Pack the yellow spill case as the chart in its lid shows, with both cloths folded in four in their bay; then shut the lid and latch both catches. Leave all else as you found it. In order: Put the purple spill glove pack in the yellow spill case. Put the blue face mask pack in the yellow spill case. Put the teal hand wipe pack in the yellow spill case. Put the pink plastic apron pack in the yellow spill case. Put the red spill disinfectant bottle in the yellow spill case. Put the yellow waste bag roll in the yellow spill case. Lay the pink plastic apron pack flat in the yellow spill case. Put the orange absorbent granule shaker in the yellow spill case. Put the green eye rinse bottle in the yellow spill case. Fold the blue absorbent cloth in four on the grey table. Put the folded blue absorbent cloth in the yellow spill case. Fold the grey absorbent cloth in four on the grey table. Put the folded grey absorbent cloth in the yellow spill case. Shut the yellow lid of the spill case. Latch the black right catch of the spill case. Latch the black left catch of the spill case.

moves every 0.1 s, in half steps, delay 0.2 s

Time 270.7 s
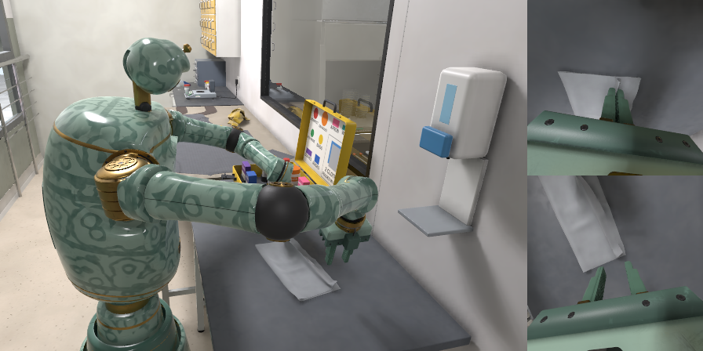C522 R549642456493597524596500527035e508572387 L521661511512596476596495527003e475603584

L498490499504502484500
L498492499505502483500
L498494499506500481500
L498496499507500479500
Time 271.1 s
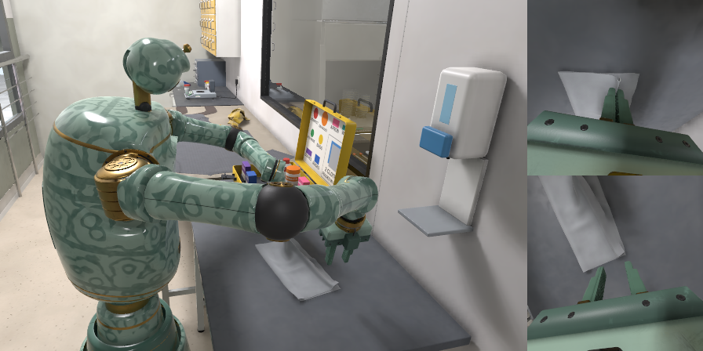C522 R549642456493597524596500527035e508572387 L520659511522595479595484526003e474602585

L498498499506500476500
L498498499506500474500
L498496499506500474500
L498496499507500479500
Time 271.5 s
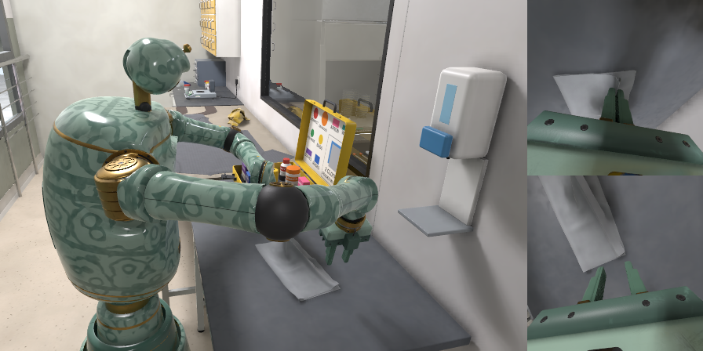C522 R549642456493597524596500527035e508572387 L520659511537591483591467525003e472604586

L498498499506500481500
L498498499504500486500
L498498499501500492500
L500498500502500496500
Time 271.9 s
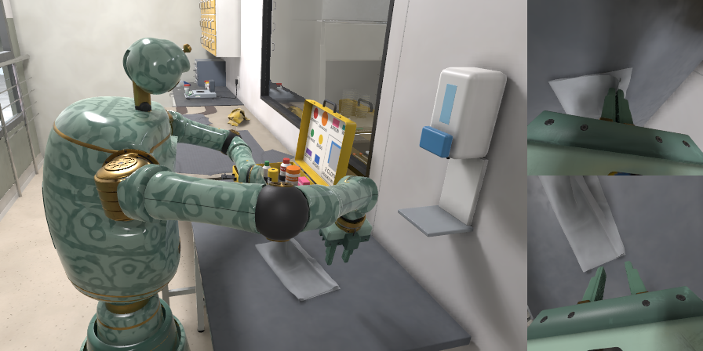C522 R549642456493597524596500527035e508572387 L520658510551585487585452523003e471606586

L500500500
hold
hold
L498500499499500497500
L498500499500500496500
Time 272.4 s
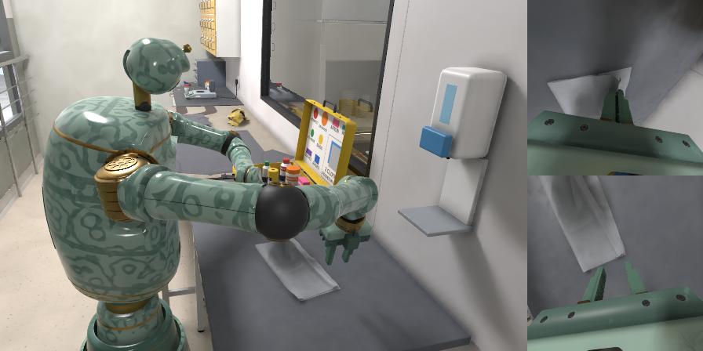C522 R549642456493597524596500527035e508572387 L520658511553584488584450523003e470607586

L499500502502500494500
L499502502504500491510
L500504500502500490505
L502502501502500490503
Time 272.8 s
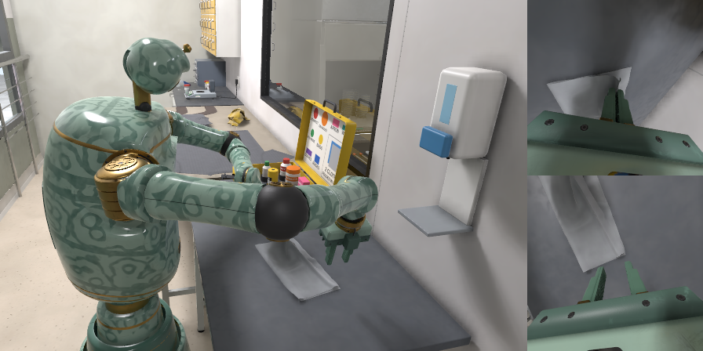C522 R549642456493597524596500527035e508572387 L520659511555582488582448523003e470608586

L504498502501500492500
L506496502502500494519
L507496503
L508494501
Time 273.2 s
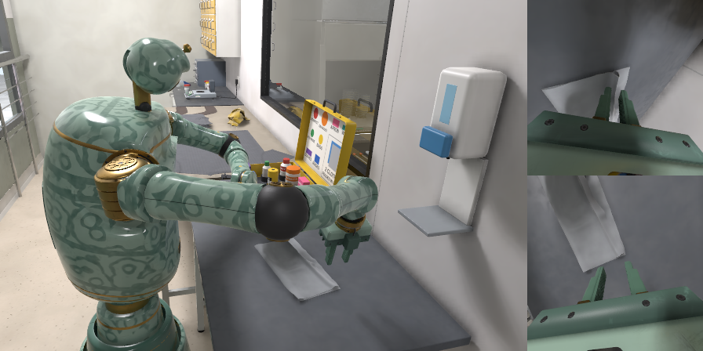C522 R549642456493597524596500527035e508572387 L521659511561579490578442522015e469610586

L504492502
L499490502498500504504
L494482504495500511500
L491474505495500517500
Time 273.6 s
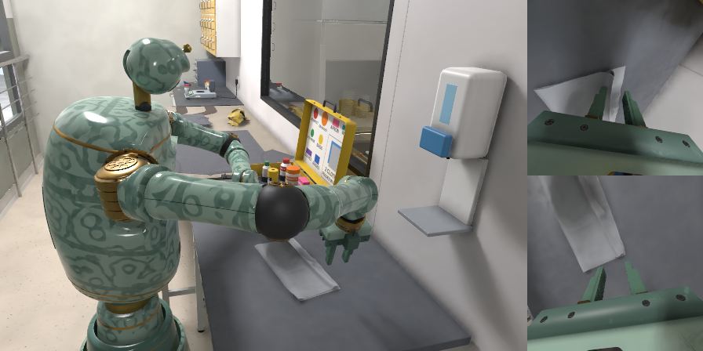C522 R549642456493597524596500527035e508572387 L522658511562578490578441522029e469609586

L489468506495500522500
L489466506494500524505
L486464507493500523500
L486464507493500523500
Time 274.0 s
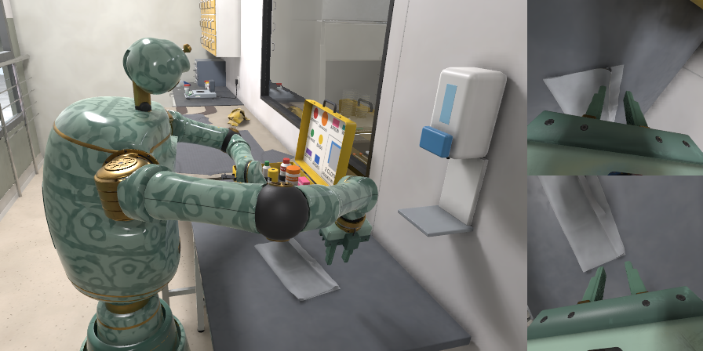C522 R549642456493597524596500527035e508572387 L520653512552584487584451523033e470604588

L487468505493500521500
L490472504497500518500
L492480503497500512500
L495486502499500508503
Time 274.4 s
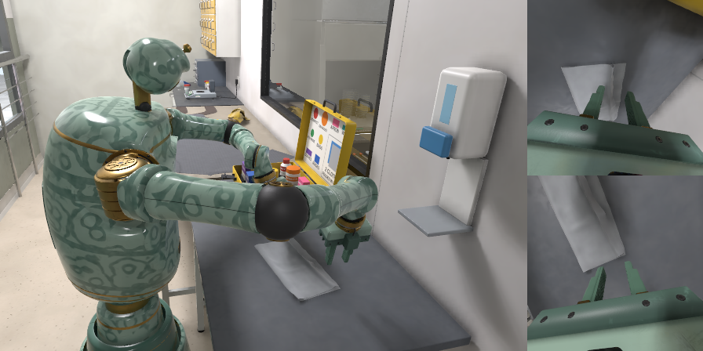C522 R549642456493597524596500527035e508572387 L518646514538591483591467525038e471597591

hold
L500498500499500502500
hold
hold
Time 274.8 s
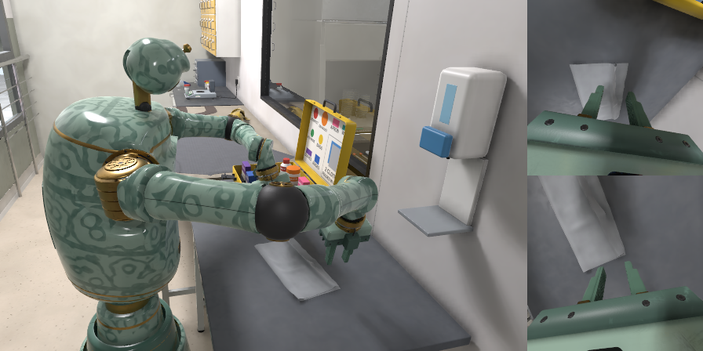C522 R549642456493597524596500527035e508572387 L516643514531593482593474526041e472594591

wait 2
R496498500501498498500 L500500500500502500500
R494498500499494497500 L503500499502506501500
R489500500497486497500 L504500500502510501500
R482500501495478496503e500486504 L507498499503516503503
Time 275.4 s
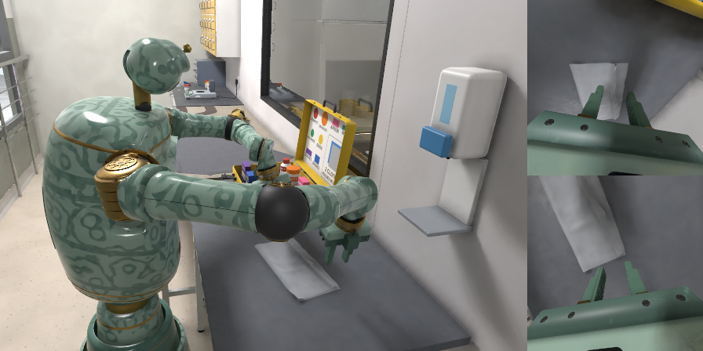C522 R548642456493597524596500528035e508572387 L517643514531593481593474525041e471594591

R478500500496474494500 L510500498504522506500
R477500499495470491500 L512500498505526504500
R474502500494468493500 L514500497505526504500
R475500503494468493504 L515498500504526506500
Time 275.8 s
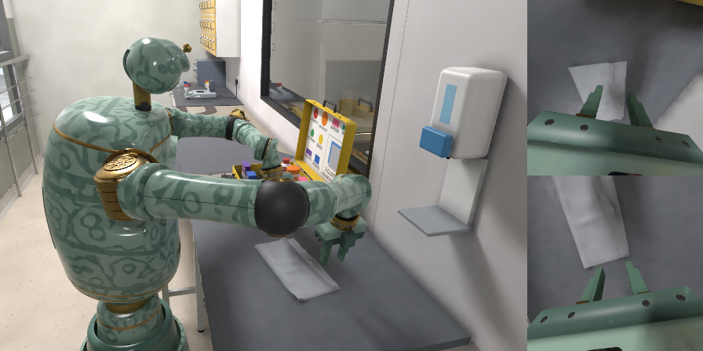C522 R545642456494598521591497541038e508569387 L518643514526594480596476514044e472593590

R476500501494468493500 L515498500504528506500
R476500501494470493500 L513498499505528504504
R474502500495470491500 L513500499505526504500
R476502501495468491504 L513500499506526507500
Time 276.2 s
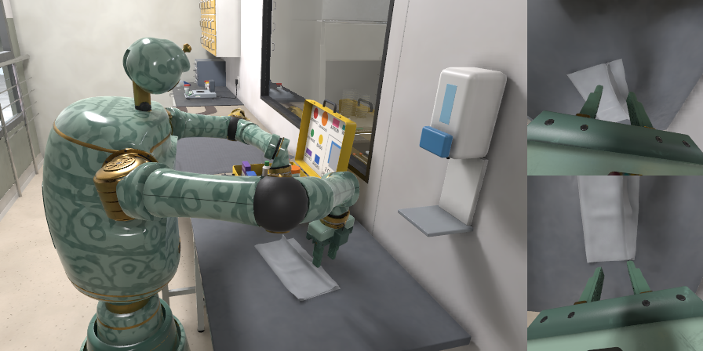C522 R540642456495599516578494562042e507568387 L522643514518596478598480493044e475593587

R476500501494468493500 L513500499506528507500
R476500501494470493500 L513500499505528504503
R474500500494468493500 L513498499505526504500
R476500501494468493503 L513498499505526504500
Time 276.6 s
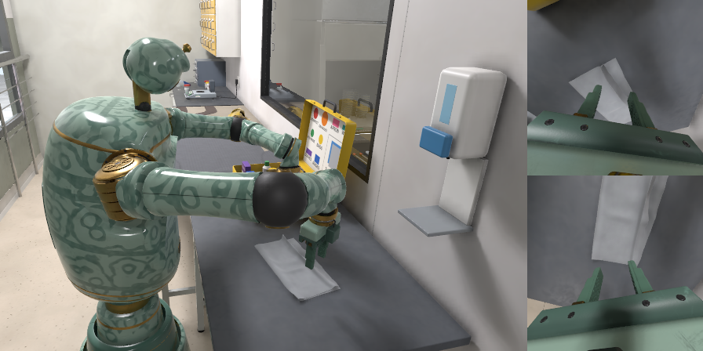C522 R535643456498599511561493579046e507566387 L525643514509597479595485471048e478593583

R476500501494470493500 L513498501504526506500
R476500501494470493500 L513498499504528506503
R476500501495468491500 L515498500505528504500
R476500501495468491504 L513500499507526505500
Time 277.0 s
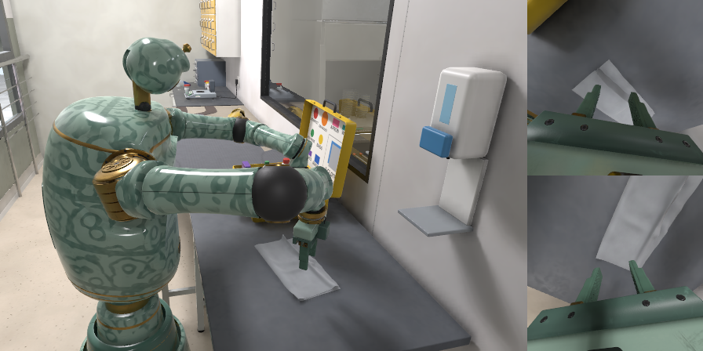C522 R530643456501600507540493591049e507563388 L528643513501598481587490452051e481592579

R476500501494468493500 L512500498507526505500
R475502503494468493500 L512502496505524504500
R476502505494470493500 L514504493503522503500
R480502507496472494500 L512506488503520503503
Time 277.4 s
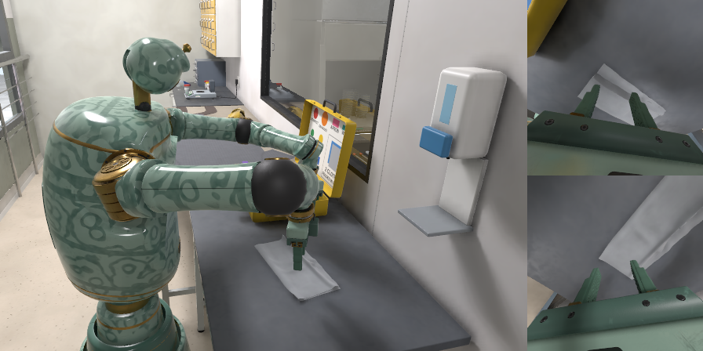C522 R525643456506600504516495599053e507561388 L531643513493599486576496435054e485591573

R481504509496474494500 L509508484504518502500
R481508514496476494503 L509510480502516501500
R484510517498480495500 L508514475500514500500
R484514522499482497500 L507516473500512500500
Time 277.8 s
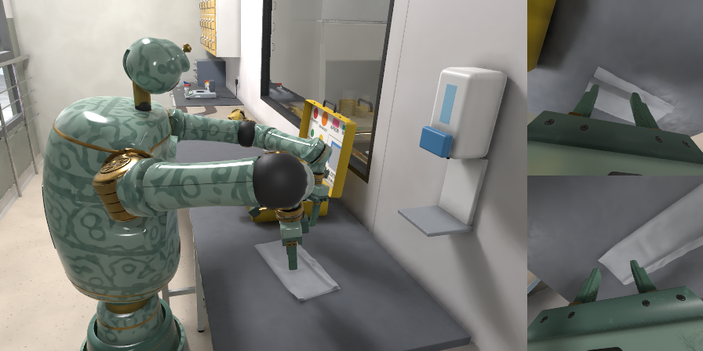C522 R520644457510599502494498600053e507559391 L534645511488599490565500424057e488592566

R487516527501484498500 L508516471501510498500
R489518530501486498500 L508516471501510498500
R491518531501488498500 L506516470500510500500
R491518531501488498500 L507516468500510500500
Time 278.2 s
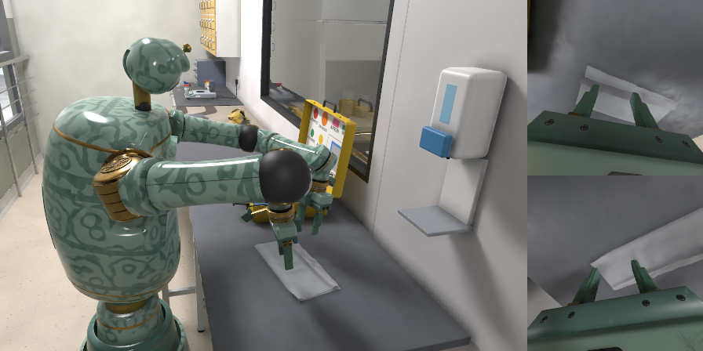C522 R517648462513599503480500598056e509560396 L536648505487599491557500418057e490594559

R489518530501488498500 L507516468501510498500
R489518532501486498500 L506516470501510498500
R491520533501486498500 L506516470500510500500
R491518531501488498500 L506516470498510499500
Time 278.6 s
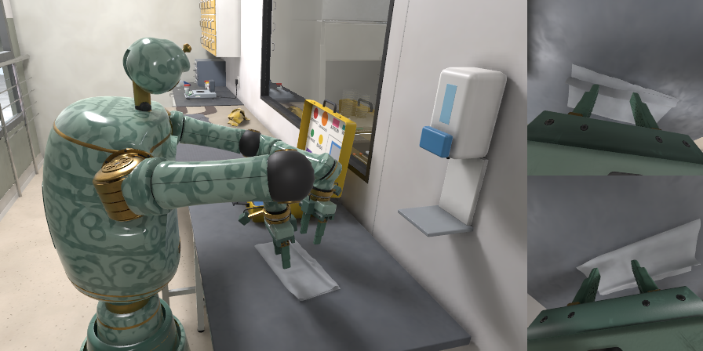C522 R516651468514599504472500596056e512563402 L538651499486599492551500414057e491596550

R491518527501490498500 L506514474499508497500
R493514523501490498500 L504512480501506498500
R493508517 L502506486500506500500
R496504509500496500500 L501504492
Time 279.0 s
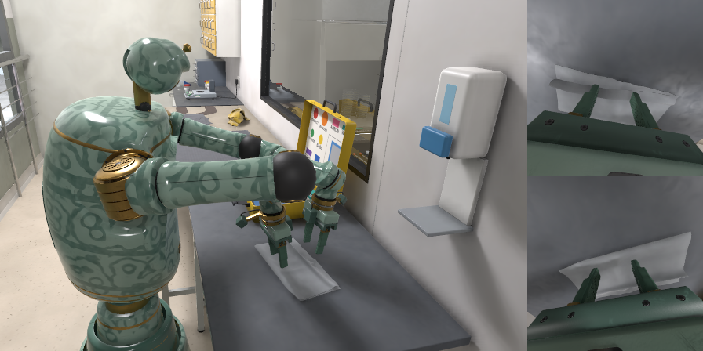C522 R513656475514599506462500593056e513566410 L540655492486599493544500410057e492598542

R498502506 L502500496
hold
hold
hold
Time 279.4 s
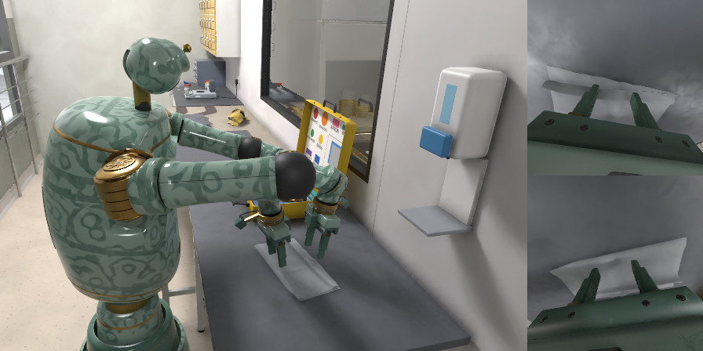C522 R513657478514599506459500591056e514567412 L540657490486599493542500409057e492598539

R501502498 L498502499
R500506500 L496506498
R500512500 L494512498
R500516500 L494516498
R500518500 L493520495
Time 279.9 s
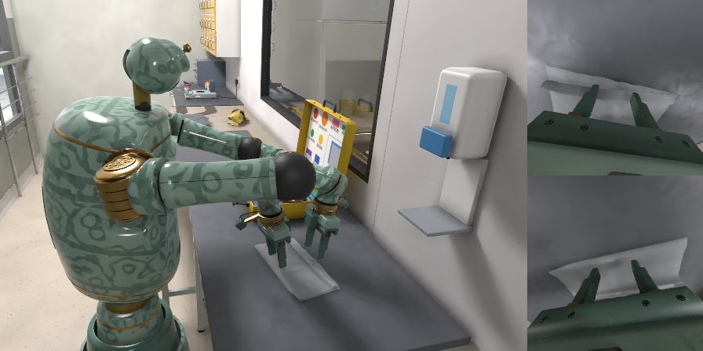C522 R513658478514599506459500591056e514568412 L540657490486599493542500409057e492599539

R498520499 L492520494
R498518499 L491516496
R500512500 L493512497
R500510500 L493512497
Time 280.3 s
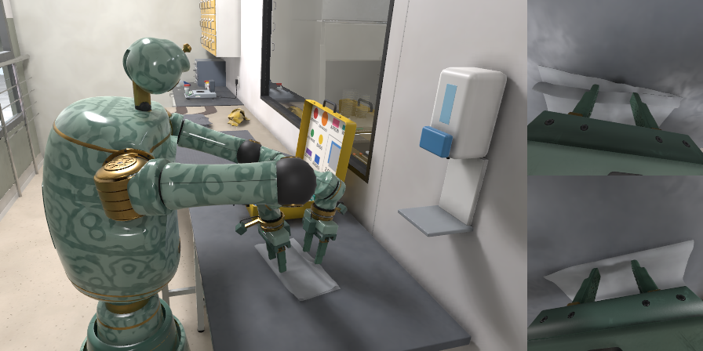C522 R513663478514599506459500591056e514570413 L539662489486599493542500409057e491601539

R498510499 L493510497
R498508499 L493506497
R500504500 L494504498501500498497
R500502500 L496504498
